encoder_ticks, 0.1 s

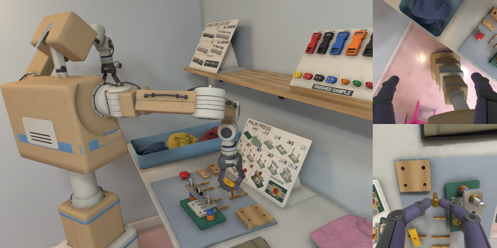R joints 93 85 -114 102 -68 -5 -31, 264 -534 912, 1 -1 -100, -74 67 -1, 11, tips 0 -13 145, 0 14 146. L joints 139 12 -112 87 -84 48 -111, 377 159 1237, 0 0 -100, 0 -100 0, 126, tips 0 75 146, 0 -74 147. Torso joints 588. Base. Camera -624 -977 1497, 78 55 -30, 54 -83 -10
3106,3010,749,3212,1272,1991,1698,11,0,-13,145,0,14,146,3631,2180,775,3039,1091,2592,779,126,0,75,146,0,-74,147,588,0,0,2048

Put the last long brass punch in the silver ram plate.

3117,3023,777,3362,1214,1961,1830,0,0,-3,141,0,0,140,3631,2180,775,3040,1092,2591,780,126,0,75,146,0,-74,147,588,0,0,2048
